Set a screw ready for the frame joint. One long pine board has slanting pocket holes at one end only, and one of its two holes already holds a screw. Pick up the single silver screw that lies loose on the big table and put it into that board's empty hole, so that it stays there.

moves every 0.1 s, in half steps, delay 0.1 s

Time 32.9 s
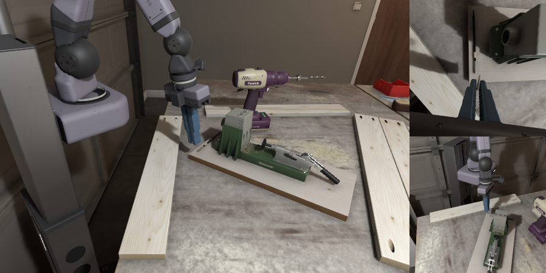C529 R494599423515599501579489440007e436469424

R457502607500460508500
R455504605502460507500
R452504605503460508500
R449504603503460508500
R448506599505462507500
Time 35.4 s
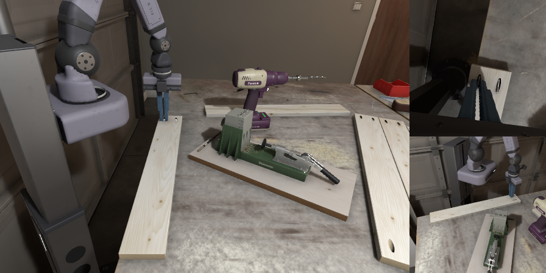C529 R465609476498600509600501506007e439473444

R501500501
R501500501500500500513
R500500500
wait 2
R500492500500500500522
R500478500
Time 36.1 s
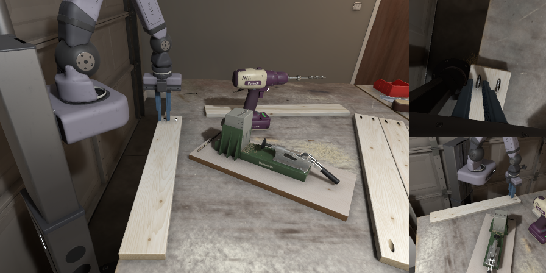C529 R465609476498600509600502506034e438472443

R501462501501500499540
R503448503503500497540
R504440504501500496540
R506438505503500494540
R507442507503500494540
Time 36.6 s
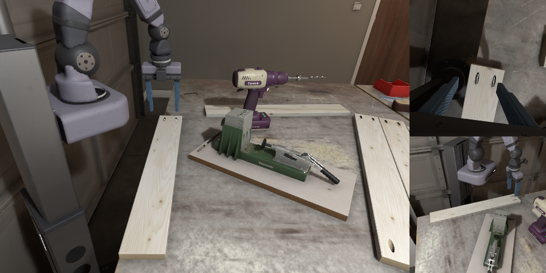C529 R466596476501599510600498506103e427468433

R506450505501500496510
R504466504
R503484503501500499500
hold
hold
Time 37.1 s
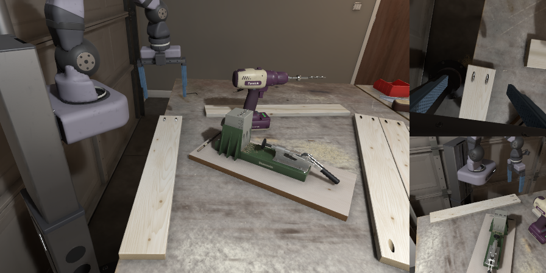C529 R467586477504599512600495506128e422467428

hold
hold
hold
hold
hold
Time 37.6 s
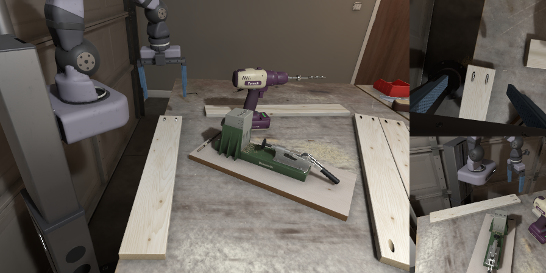C529 R467586477504599512600495506128e422467428

hold
hold
hold
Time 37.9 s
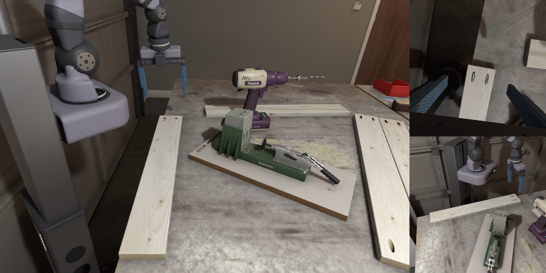C529 R467586477504599512600495506128e422467429

hold
hold
hold
hold
hold
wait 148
done
